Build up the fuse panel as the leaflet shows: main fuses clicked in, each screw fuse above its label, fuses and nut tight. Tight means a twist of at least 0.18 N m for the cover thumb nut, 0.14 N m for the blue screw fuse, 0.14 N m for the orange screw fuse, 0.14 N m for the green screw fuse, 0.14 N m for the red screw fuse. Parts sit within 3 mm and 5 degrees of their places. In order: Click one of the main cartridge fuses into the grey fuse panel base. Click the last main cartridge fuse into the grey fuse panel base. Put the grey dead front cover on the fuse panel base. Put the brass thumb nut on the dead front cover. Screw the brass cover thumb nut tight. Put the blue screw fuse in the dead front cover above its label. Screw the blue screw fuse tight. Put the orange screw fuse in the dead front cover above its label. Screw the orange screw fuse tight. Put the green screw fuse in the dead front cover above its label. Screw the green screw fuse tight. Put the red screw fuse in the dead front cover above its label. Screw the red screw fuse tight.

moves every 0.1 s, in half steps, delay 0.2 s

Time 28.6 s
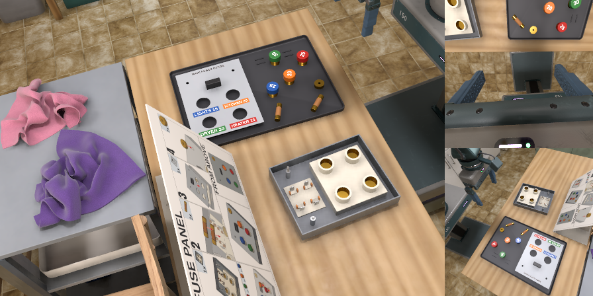C556 R548683449501600501463500593110e616599499

hold
R497510500500496500500
R493528498500490500460
R489548496500482500460
R486564495500474500460
R482576496500470500460
R478586494500470500500
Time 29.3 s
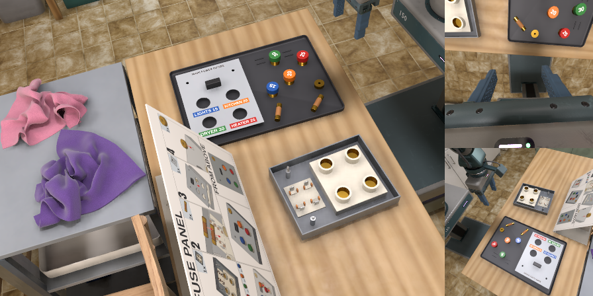C556 R546693448501600501452500588056e611600497

R477590493498470501500
R478590492498470501500
R478588494500470500500
R475590491501470502500
R475588491500472503500
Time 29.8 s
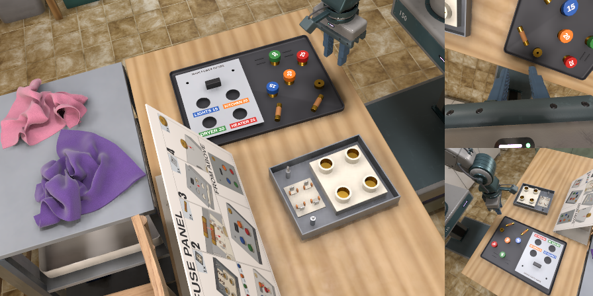C556 R541717446501600501429500570030e596606490

R475582491498474501500
R477568493498478501500
R477554493500484500500
R485534497500492500500
R492514499
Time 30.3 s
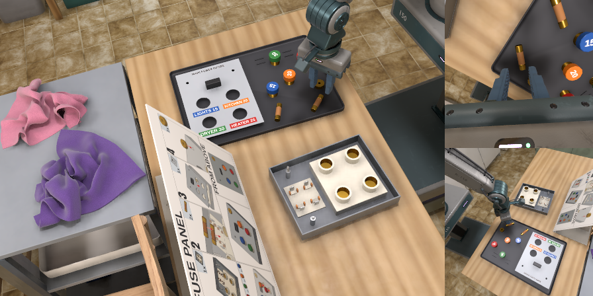C556 R534738444501600501415500553030e581615483

hold
hold
R502502499
R503520500500496500500
R504540502500494500500
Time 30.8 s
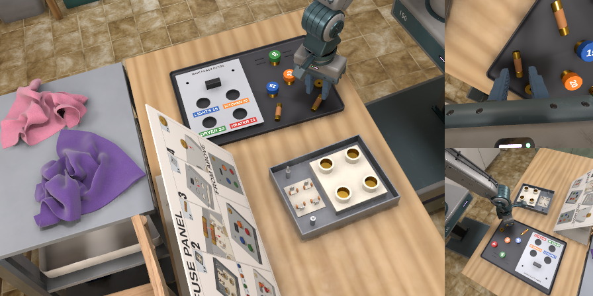C556 R533740444500600500414500552030e579616482

R501544502
R500534500500498500500
R501524502
R500516500
hold
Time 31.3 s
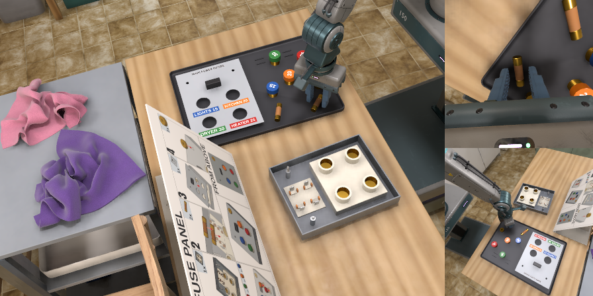C556 R534749444501600501413500549030e575621480

R500502500
R500500500500500500470
hold
hold
hold
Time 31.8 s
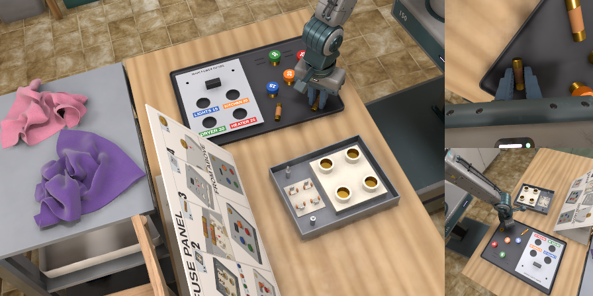C556 R534750444501600501413500549013e574621479

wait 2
R500480500
R502458499
R499438493500492500500
R495428481500484500500
R488430456500476500500
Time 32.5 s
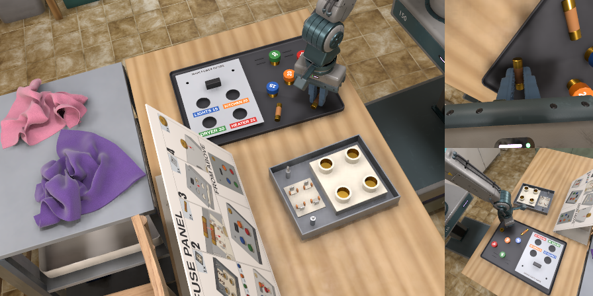C556 R534744443500600500413500548013e578617482

R483442430500470500500
R479460412500466500500
R476474404500464500500
R476486402500464500500
R475494400498464501500
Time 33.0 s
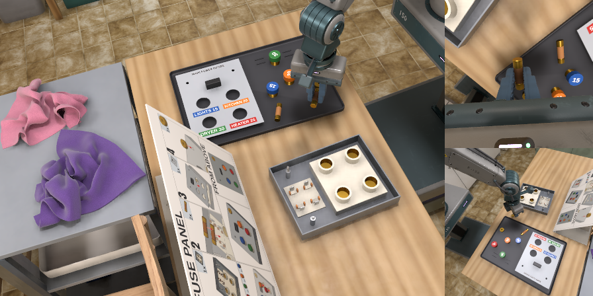C556 R529729427501600501403500524013e578619478

R477500399498464501500
R476506402498466501500
R476514402498466501500
R476518402498466501500
R478524408498468501500
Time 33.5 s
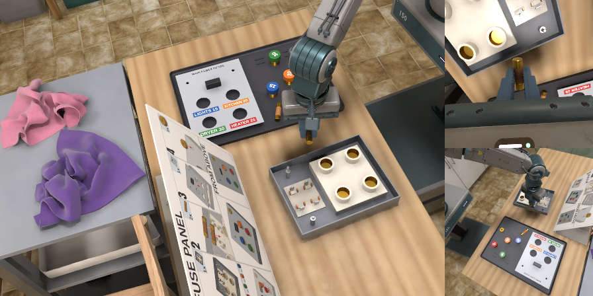C556 R523728400500600500400500491013e569635463

R479528415498472501500
R481528431498478501500
R486526450500486500500
R495514474500492500500
hold
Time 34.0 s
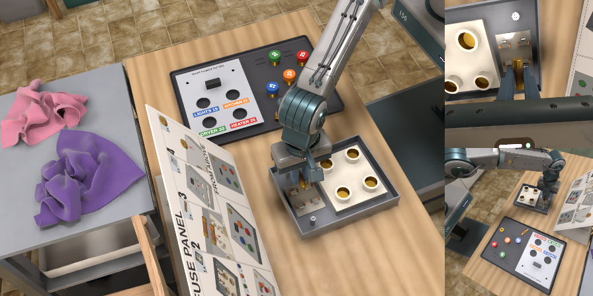C556 R517735378501600500406501465013e565657448

R500498500498500501500
hold
hold
R498512501507500502500
R497524502512500503500
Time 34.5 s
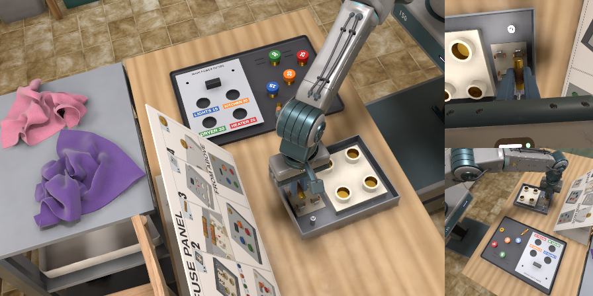C556 R517737376500600500407500463013e565658447

R498530501515500506500
R498526504515502506500
R500522503
R500520500504500502500
R500514497
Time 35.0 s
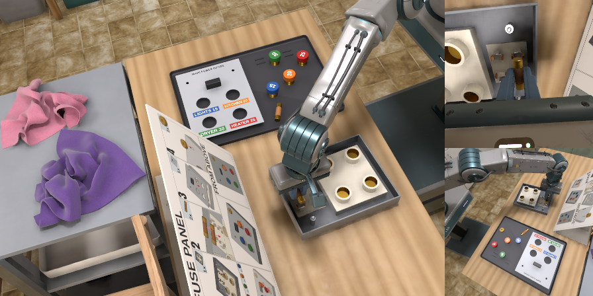C556 R516743376497599511407501464013e567667441

R502512496497500500500
R500512497488500494500
R500508500477500490500
R500508500482500494500
R500508503
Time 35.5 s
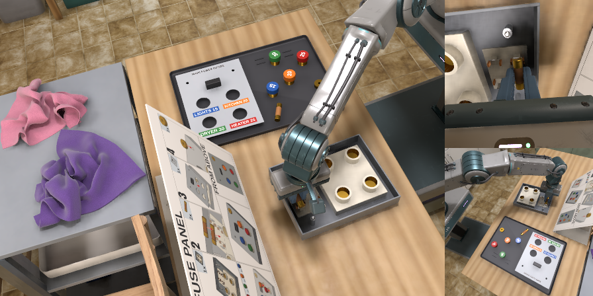C556 R516746376499600506407501464013e565665444

R500510500
R498510501
hold
hold
R500504500
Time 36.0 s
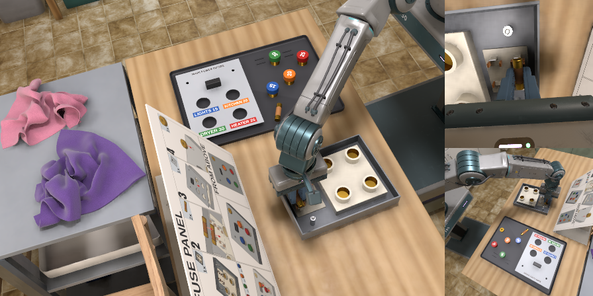C556 R517747376500600500407500464013e564664446

R500498500
R500496500
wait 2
R500498500500500500514
R500496500500500500511
R498480501
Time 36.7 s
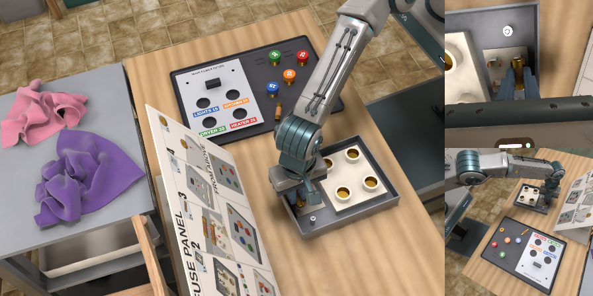C556 R517747376501600500407501464015e564663446

R500460503
R499438511500504500500
R497430525500510500506
R494436553500518500500
R491452583500522500500
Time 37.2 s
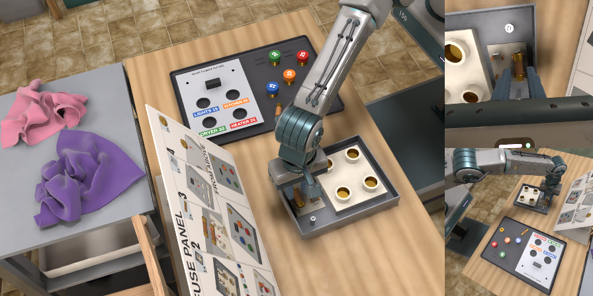C556 R516737377500600500406500466024e565656449

R488470601500524500500
R486488605502524499500
R486502605502524499500
R486510605500524500500
R487516604500524500500
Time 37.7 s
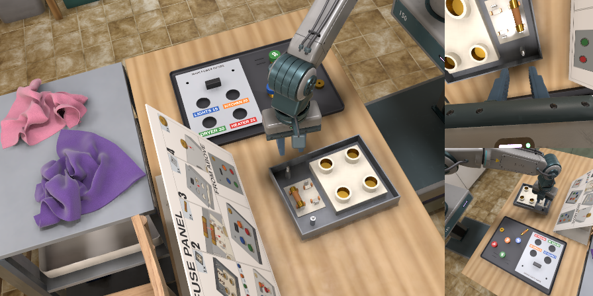C556 R513728401500600500401500486030e565636466

R486524602502524499500
R487530597502522499500
R488532588500520500500
R491532570500514500500
R495528552500510500500
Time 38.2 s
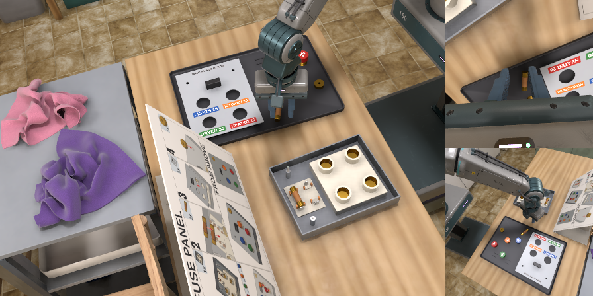C556 R510734428500600500400500508030e566629480

R497516528
R499504511
hold
hold
R500512500
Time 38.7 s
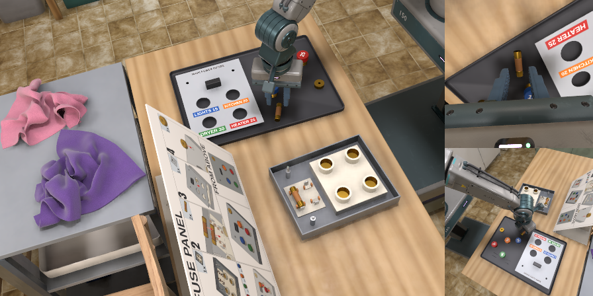C556 R509739438500600500401500515030e565628483

R500524500
R501530502500500497500
R501530502
R500530500
R500530500
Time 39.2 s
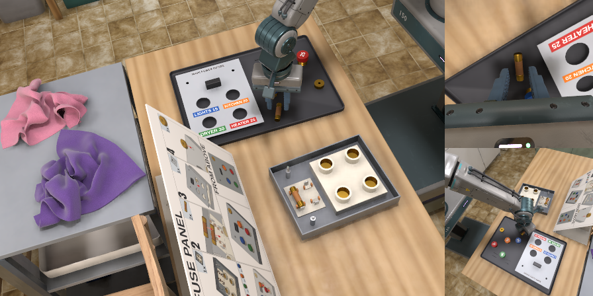C556 R509745438501600500401501515030e562631482

R500524500
R500516500
R501508502
hold
hold
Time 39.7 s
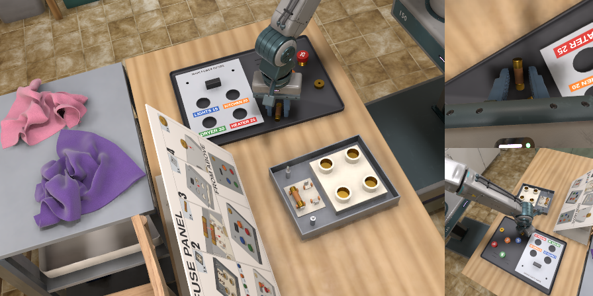C556 R509750438501600500401501514030e560634480

R500500500500500500470
hold
hold
hold
hold
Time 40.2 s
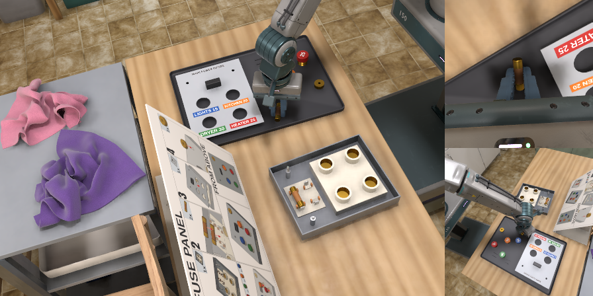C556 R509750438501600500401501515013e560634480

hold
R500480500
R499456498
R501434492500496500500
R507426479500490500500
R514430453500482500500
R520440426500478500500
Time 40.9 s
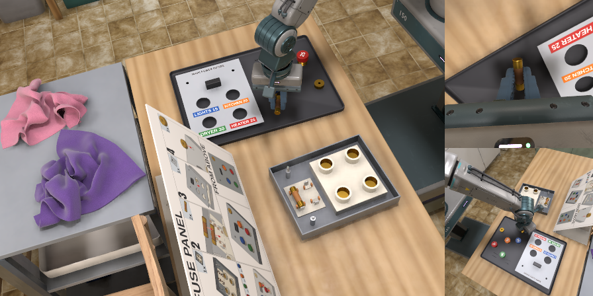C556 R509738436501600500401501511013e565628482

R524460407500476500500
R526476401500476500500
R528490399500476500500
R528498399500476500500
R527508398498476501500
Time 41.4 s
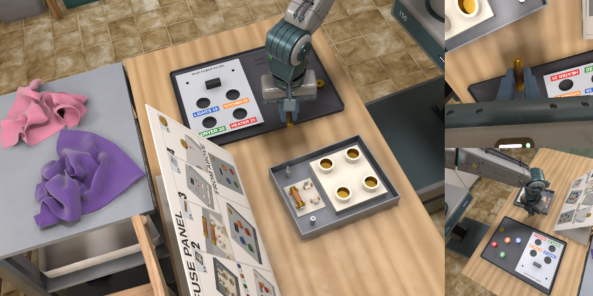C556 R516728412501600501401501489013e567631472

R527516398498476501500
R524524405500478500500
R523530413500480500500
R520530431498484501500
R515528450498490501500
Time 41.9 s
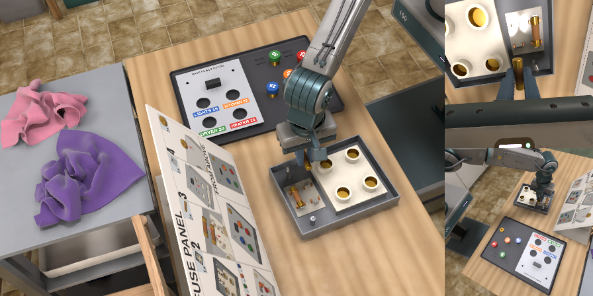C556 R523733386501600501405502468013e567644455

R507516474
hold
hold
hold
R498510501507500502500
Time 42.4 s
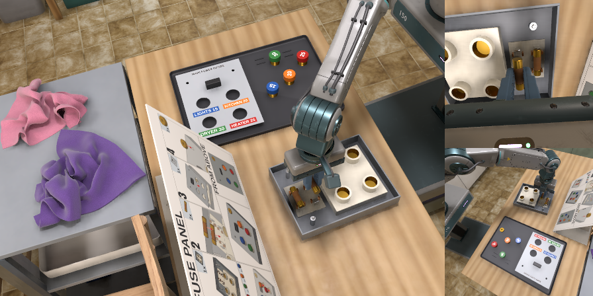C556 R525737379501600501407501464013e567649450

R500520503512500506500
R501526502515498506500
R500524503515500506500
R500522503
R500520503
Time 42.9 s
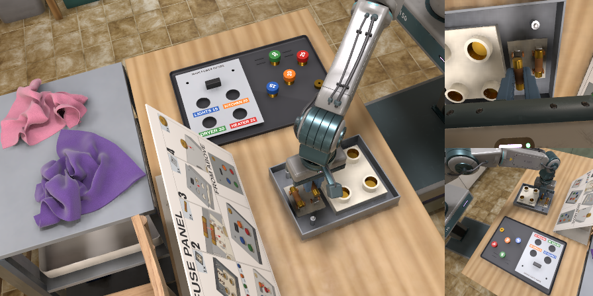C556 R525741379497599511407501464013e569654445

R500514500
R502512496497500500500
R502510496488500494500
R500510500478500492500
R498508501482500494500
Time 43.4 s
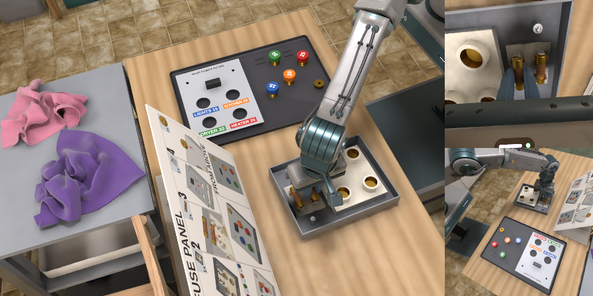C556 R525746379498600508407501464013e568656446

R501508502
R498510501
R498508501
hold
hold
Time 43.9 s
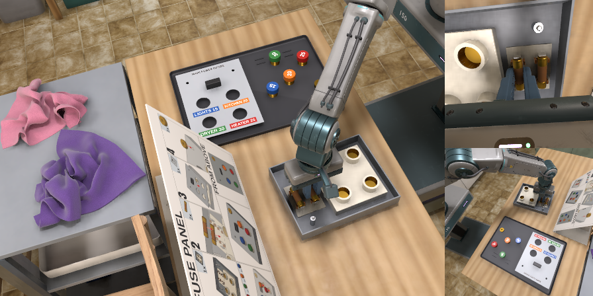C556 R525747379501600500407501464013e566654449

R500500503
R500496503
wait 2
R498498501500500500514
R500496500500500500511
R500478500
R498458501
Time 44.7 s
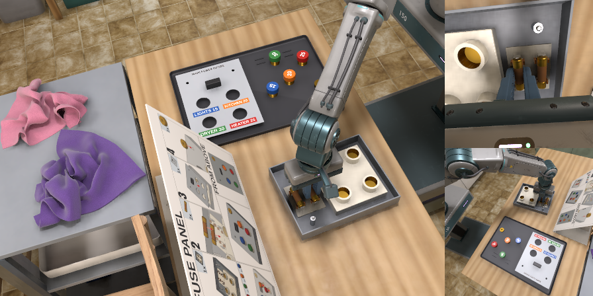C556 R525747379501600500407501464027e566654449

R491440512500510500500
R483430526500522500510
R465438550500536500500
R450454572502544499500
R441472584502548499500
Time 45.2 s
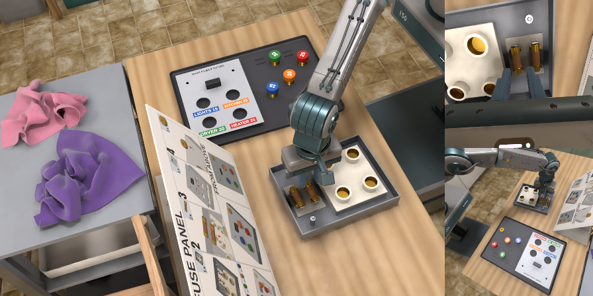C556 R522734383500600500403500475034e567645454

R439482588500550500500e481476550
R438488587500552500500
R438494589500552500500
R439500588500550500500
R439502588502550499500
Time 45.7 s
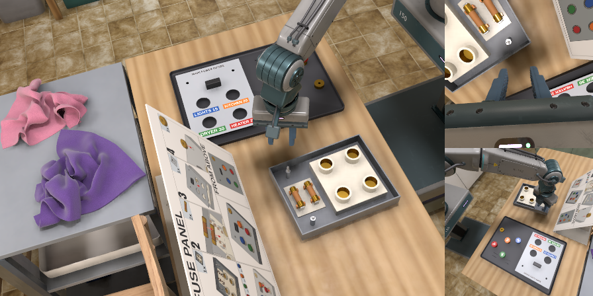C556 R506727406501600500402500521034e563639467

R437506588502550499500
R437510588500550500500
R439512588500550500500
R439514588500550500500
R438518587500550500500
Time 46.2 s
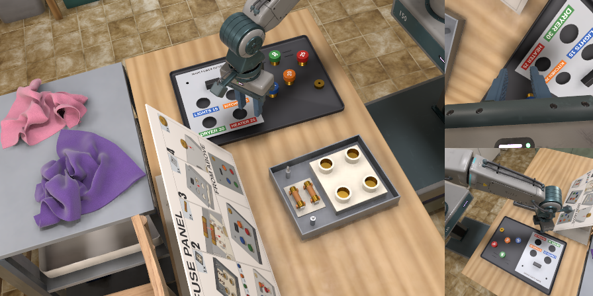C556 R489729430501600500423500564034e557640476

R438520587500550500500
R441524584500546500500
R448524576501540502500
R457524562501530502500
R467520546500520500500
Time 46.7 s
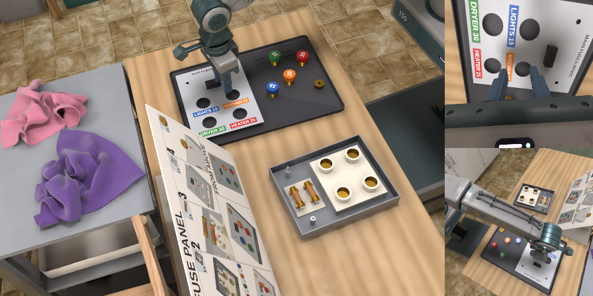C556 R473734453501600500459500591034e550647484

R483512526500510500500
hold
R500500500
hold
hold
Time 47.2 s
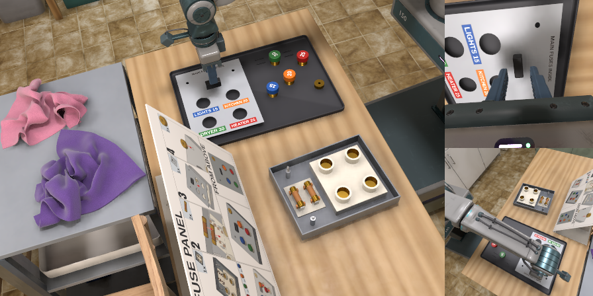C556 R467738461501600500471500596034e547651486

R500518500
R500538500
R500544500
R500532500
R500518500
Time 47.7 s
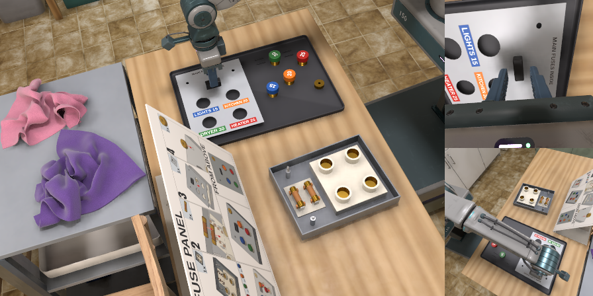C556 R467743461501600500471500596034e546654486

hold
hold
R501498502500502500466
hold
hold
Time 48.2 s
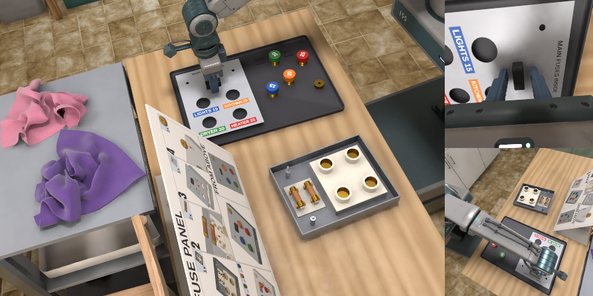C556 R467747461501600500471500596034e545655485

hold
hold
hold
R500478500
R502454499500498500500
R513432497498486501500
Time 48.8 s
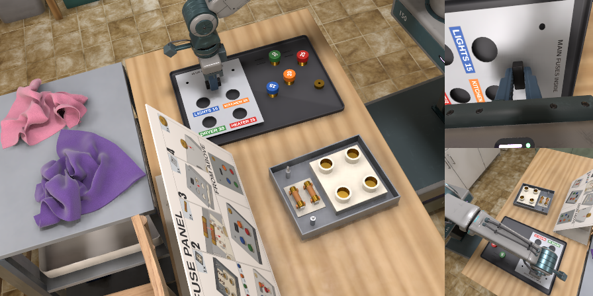C556 R467746462501600501472500596016e546654485

R528424493498474501500
R553432474500464500500
R572450446500456500500
R579466428500452500500
R577476420499452498500
